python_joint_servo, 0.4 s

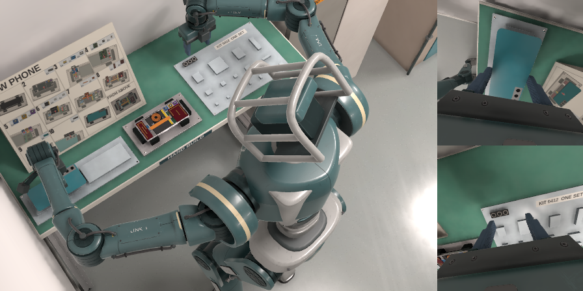R joints 86 34 -90 74 -93 87 -131, 559 -208 75, 0 -1 -100, -16 -99 1, 64. L joints 82 60 -91 78 -93 81 -81, 508 416 46, 0 1 -100, 99 -16 0, 75. Torso joints 416. Base. Camera -268 618 1725, 29 -34 -90, -71 -70 4
right.servo_j([1.493, 0.587, -1.578, 1.285, -1.623, 1.513, -2.285])
right.gripper.move(0.064)
left.servo_j([1.435, 1.052, -1.597, 1.368, -1.619, 1.415, -1.414])
left.gripper.move(0.075)
torso.move(0.416)
base.move(0.000, 0.000, 0.000)

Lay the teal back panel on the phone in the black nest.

left.servo_j([1.449, 0.977, -1.578, 1.562, -1.640, 1.466, -1.146])
left.gripper.move(0.071)
